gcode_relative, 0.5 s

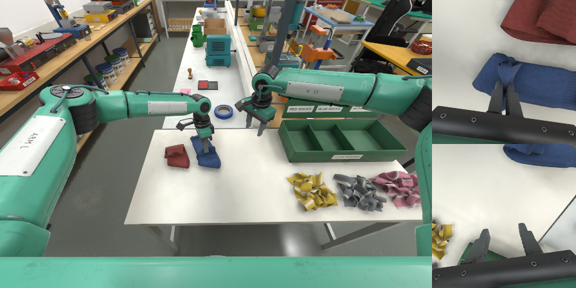R 619 -155 175, 0 0 -100, 77 64 0, 50. L 607 45 62, -25 -8 -96, 92 29 -27, 6. Base. Head 0 49. Camera 135 -1 637, 66 0 -75, 0 -100 0

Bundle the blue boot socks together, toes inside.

T2 G91 G1 X15.4 Y0.4 Z-24.6 A-1.4 B3.8 C5.5 S6.5
